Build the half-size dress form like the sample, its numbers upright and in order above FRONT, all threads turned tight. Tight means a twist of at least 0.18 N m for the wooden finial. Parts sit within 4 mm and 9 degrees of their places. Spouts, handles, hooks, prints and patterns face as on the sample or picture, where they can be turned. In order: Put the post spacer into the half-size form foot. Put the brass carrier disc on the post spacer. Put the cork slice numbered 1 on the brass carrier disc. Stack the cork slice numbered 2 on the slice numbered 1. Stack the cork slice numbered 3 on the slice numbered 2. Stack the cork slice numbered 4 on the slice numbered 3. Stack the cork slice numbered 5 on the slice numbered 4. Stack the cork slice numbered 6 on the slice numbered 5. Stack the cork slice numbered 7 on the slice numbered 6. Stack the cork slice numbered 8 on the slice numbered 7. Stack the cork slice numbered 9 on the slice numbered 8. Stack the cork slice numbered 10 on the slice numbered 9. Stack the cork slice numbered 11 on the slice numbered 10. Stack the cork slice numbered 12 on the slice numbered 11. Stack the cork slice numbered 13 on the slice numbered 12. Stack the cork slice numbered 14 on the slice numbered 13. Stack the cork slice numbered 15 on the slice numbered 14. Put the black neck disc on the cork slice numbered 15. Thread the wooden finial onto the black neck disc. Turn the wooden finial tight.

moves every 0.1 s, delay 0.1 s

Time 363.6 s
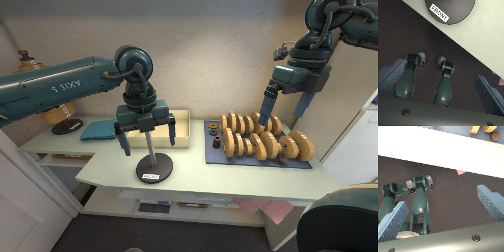C535 R561547327501600500594499533110e618513282 L474568321500600500594500534110e412527282 E480535

hold
R501502497
R502504493
R504506490
R504507489
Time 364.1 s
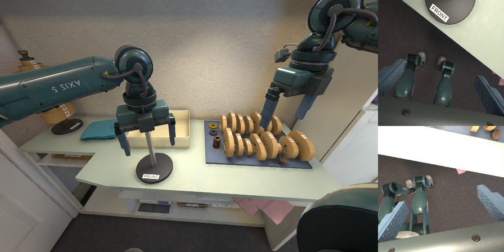C535 R562549325501600500594499533110e619514282 L474568321500600500594500534110e412527282 E480535

R503505492
hold
hold
hold
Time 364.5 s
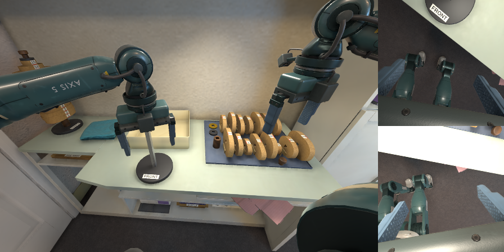C535 R563550322501600500594499533110e621519281 L474568321500600500594500534110e412527282 E480535

B500499500
B500497500
B499493500
B499489500
B498486500
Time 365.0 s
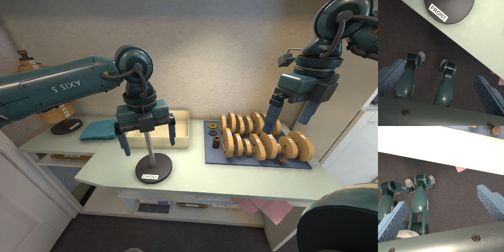C535 R563550322501600500594499533110e621519281 L474568321500600500594500534110e412527282 E480535

B498483500
B498480500
B498477500
B497474500
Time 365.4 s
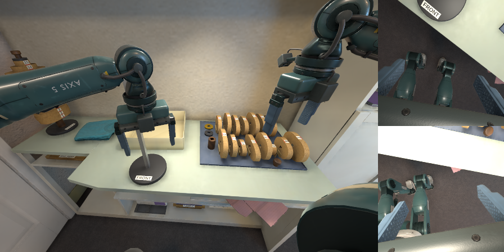C535 R563550322501600500594499533110e623519282 L474568321500600500594500534110e413527282 E480535

B497472500
B496469500
B496467500
B496466500
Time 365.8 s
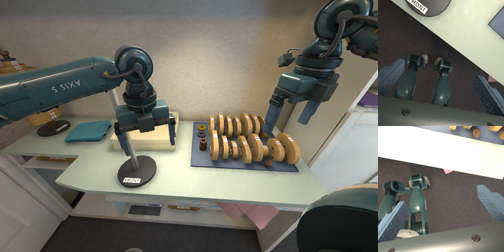C535 R563550322501600500594499533110e623519282 L474568321500600500594500534110e414527282 E480535

B496465500
B496463500
B496462500
B496462500
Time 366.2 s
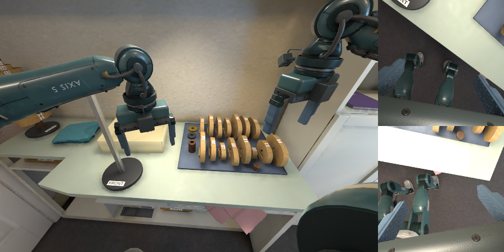C535 R563550322501600500594499533110e621519281 L474568321500600500594500534110e412527282 E480535

B496462500
B496462500
B496462500
B496463500
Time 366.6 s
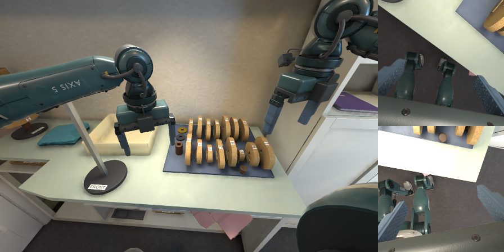C535 R563550322501600500594499533110e621519281 L474568321500600500594500534110e412527282 E480535

B496464500
B496465500
B496467500
B496468500
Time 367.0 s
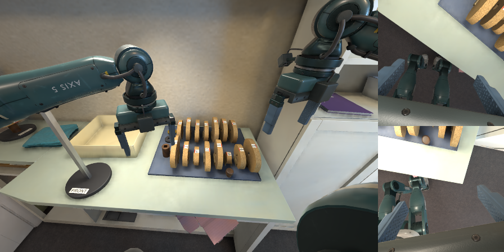C535 R563550322501600500594499533110e623519282 L474568321500600500594500534110e414527282 E480535

B497471500
B497473500
B497476500
B497479500
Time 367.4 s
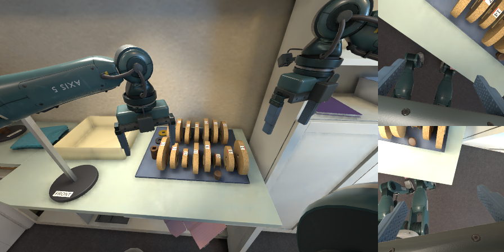C535 R563550322501600500594499533110e621519281 L474568321500600500594500534110e412527282 E480535

B498482500
B499484500
B499488500
B499491500
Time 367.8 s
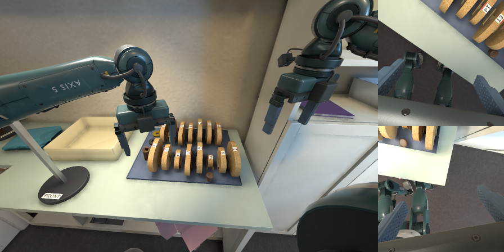C535 R563550322501600500594499533110e621519281 L474568321500600500594500534110e412527282 E480535

B499495500
hold
hold
hold
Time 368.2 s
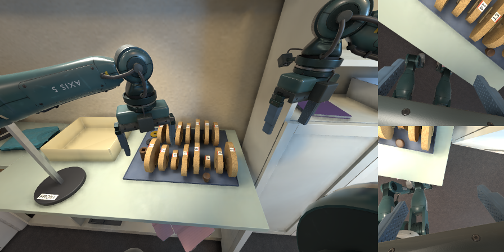C535 R563550322501600500594499533110e621519281 L474568321500600500594500534110e412527282 E480535

R500502500 L500502500
R500508500e500508500 L500508500e500508500
R500515500e500516500 L500515500e500516500
R500521500e500521500 L500521500e500521500
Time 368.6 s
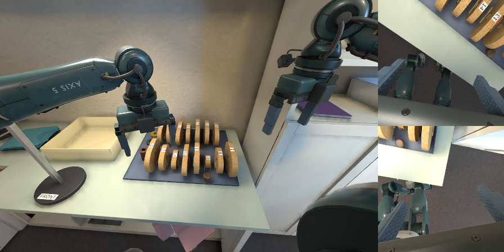C535 R563551322501600500594499533110e621519281 L474568321500600500594500534110e412527282 E480535

R500525500e501524500 L500525500e500523500
R500527500e501525500 L500527500e499524500
R500523500e500522500 L500523500e500522500
R500521500e500521500 L500521500e500522500
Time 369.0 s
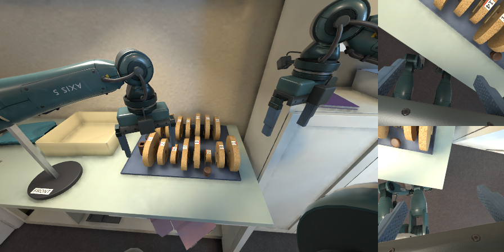C535 R563552322501600500594499533110e621521281 L474570321500600500594500534110e412529282 E480535

R500519500e500520500 L500520500e500521500
R500519500e500520500 L500520500e500520500
R500521500e500521500 L500521500e500520500
R500521500e500521500 L500520500e500520500
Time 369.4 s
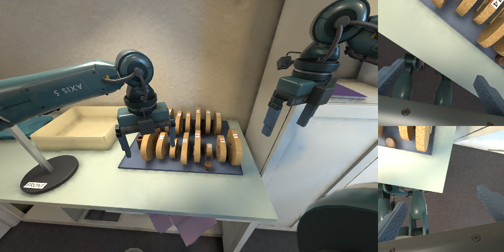C535 R563552322501600500594499533110e621520281 L474570321500600500594500534110e412528282 E480535

R500519500e500519500 L500518500e500520500
R500513500e499515499 L500513500e501517500
R500506500e499508499 L500507500
hold
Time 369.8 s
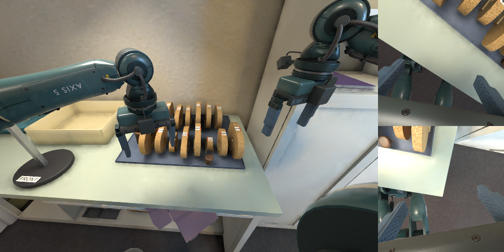C535 R563551322501600500594499533110e621519281 L474569321500600500594500534110e412527282 E480535

hold
hold
hold
L500500500 E501500
E514493
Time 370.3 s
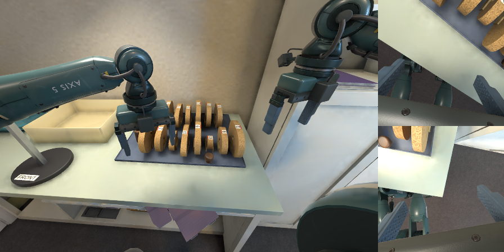C535 R563550322501600500594499533110e621519281 L474568321500600500594500534110e412527282 E480535

E540480
E568467
E580461
E569466
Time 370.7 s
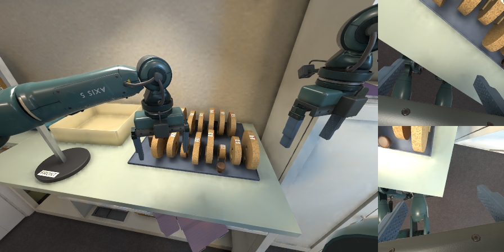C531 R575552312501600500598499520110e627520264 L487569324500600500598500521110e420528293 E488531

hold
hold
hold
hold
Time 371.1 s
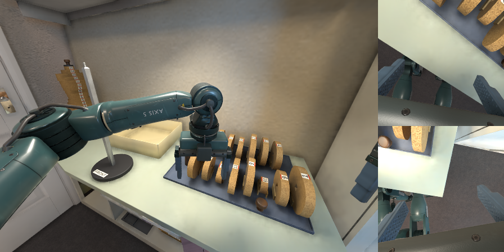C524 R593554292501600500600499497110e632523233 L510572324500600500600500498110e438531309 E501524

hold
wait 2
L500501502499498499500
L499501504499495498500
L497501507497491496500
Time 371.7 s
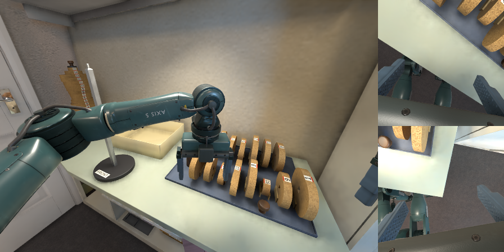C524 R593555292501600500600499496110e632523232 L510572324501600500600499499110e437531310 E502524

L497501511496487494500
L496501513496485493500
L496500514496484493500
L495500515495484492500
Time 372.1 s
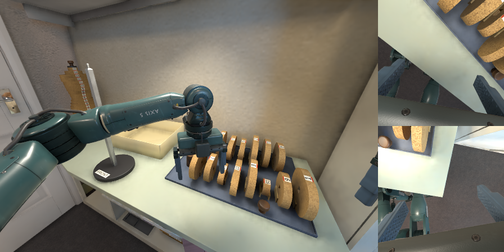C524 R593555292501600500600499496110e632523232 L509573329511599495598491519110e433534310 E502524

L495499515495484492460
L495498515495484492460
L495498516496484492460
L494499516496484492460
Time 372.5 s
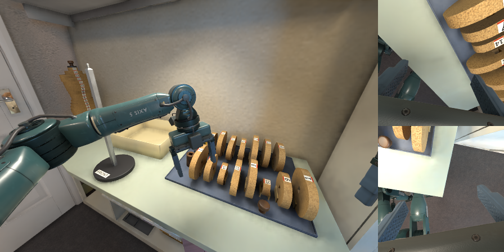C524 R593555292501600500600499496110e632523232 L506572336524597492588482544091e427538309 E502524

L494498515495485492463
L495498516495485492500
L495498517496484492500
L494498516496484492500
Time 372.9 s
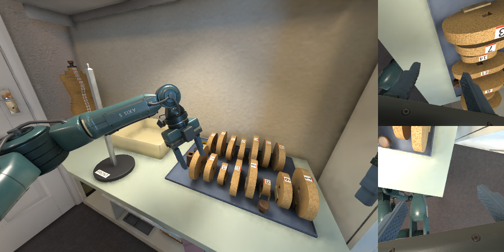C524 R593555292501600500600499496110e632523232 L504571343538592493572476564055e422541308 E502524

L494498516495484492500
L495499517495485492500
L495500517495485492500
L495500517495484492500
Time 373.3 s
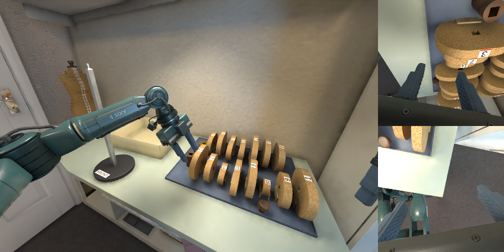C524 R593555292501600500600499496110e632523232 L501571350550587497552473581050e417544307 E502524

L495499518495484491500
L496500517495485491500
L496501517496485492500
L496502518496484492500
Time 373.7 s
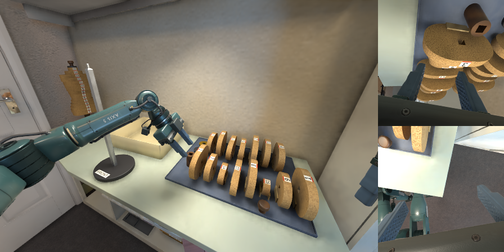C524 R593555292501600500600499496110e632523232 L499571358561579503527475593050e414548305 E502524

L496503518495484491500
L497503518495485491500
L497504517495485492500
L497504517495485491500
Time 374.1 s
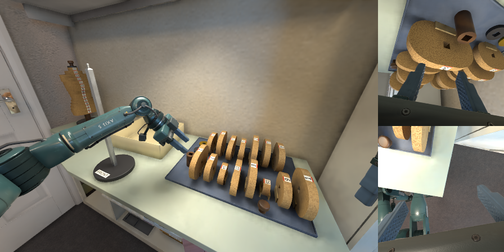C524 R593555292501600500600499496110e632523232 L498572364568572512505479598050e412551304 E502524

L497505517495485491500
L498506517495485491500
L499506517494485491500
L499506515494486492500
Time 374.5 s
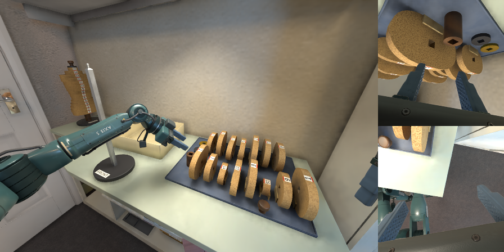C524 R593555292501600500600499496110e632523232 L497575373574563524477490597050e410555303 E502524

L499506512495487493500e496501498
L499504508497490495500e495501497
L499501504498493496500e497503498
L500501501e498500499
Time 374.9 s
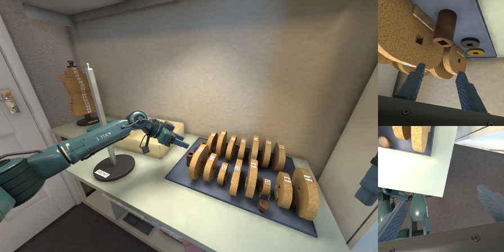C524 R593554292501600500600499496110e632523232 L496576378574558533460499592050e408557302 E502524

Le499498500
hold
L500500500
L501501500
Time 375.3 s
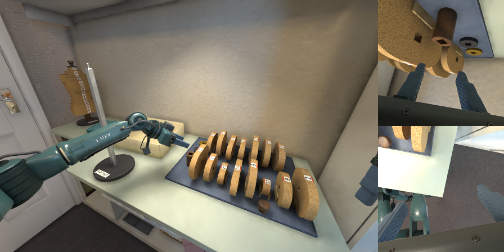C524 R593554292501600500600499496110e632523232 L496576378575557534458500591050e408556302 E502524

L503507500
L505515500
L509526501
L512533501
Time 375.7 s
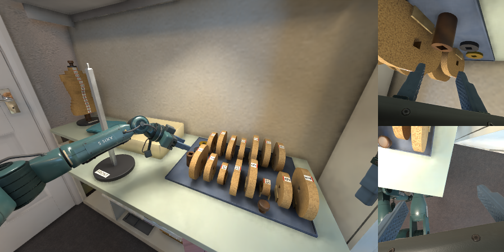C524 R593554292501600500600499496110e632523232 L498581378575557534458500591050e409557302 E502524

L512534502
L511528503
L509521503
L507515503
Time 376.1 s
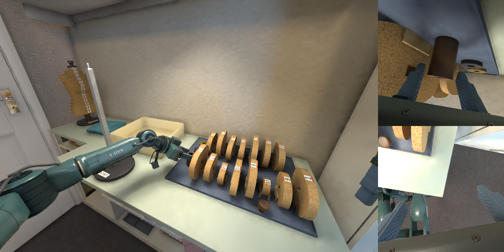C524 R593554292501600500600499496110e632523232 L503595379575557534459500591050e414565303 E502524

L503508502
L501503500
hold
hold
L500499500500500500484
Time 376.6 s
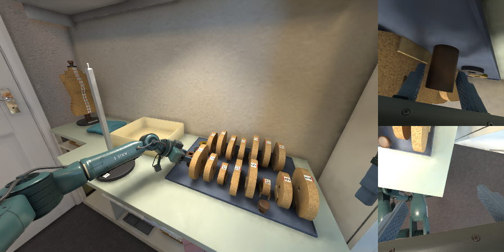C524 R593554292501600500600499496110e632523232 L504597379575557534458500591050e415566304 E502524

hold
hold
hold
L500499500
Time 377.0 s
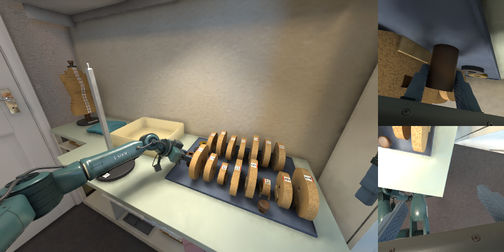C524 R593554292501600500600499496110e632523232 L504597379575557534458500591038e415566304 E502524

L500492500
L499483500500499500500
L494469499500497501500
L488458497500494501500
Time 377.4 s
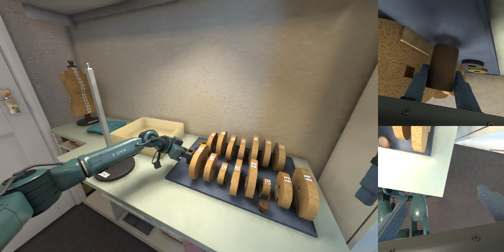C524 R593554292501600500600499496110e632523232 L504592379574558535457500590038e415564304 E502524

L481453494499490501500
L476453491499487501500
L473454489499485501500
L472455487499483501500
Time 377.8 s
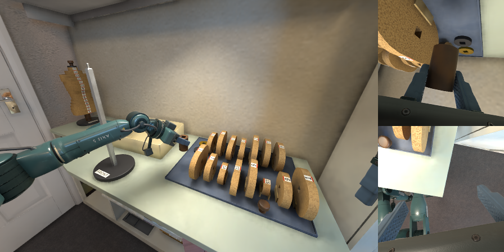C524 R593554292501600500600499496110e632523232 L495571376566559546443500582038e406552301 E502524

L472456485499482501500
L473456485499481501500
L473456484499481501500
L474457483500481501500
